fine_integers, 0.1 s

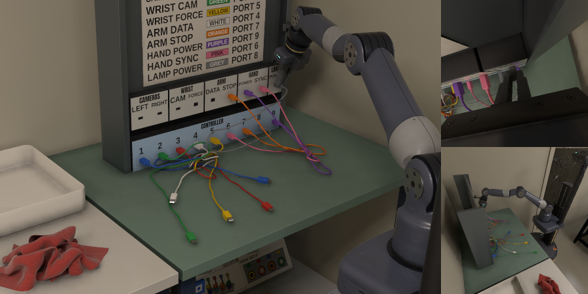R 766 -236 165, 41 -1 -91, -1 -100 0, 12. Base. Camera -600 1120 795, 71 -58 -40, -63 -78 2
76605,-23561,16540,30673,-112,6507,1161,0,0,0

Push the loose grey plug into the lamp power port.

76556,-23522,16522,30690,-92,6475,2561,-12,2,0
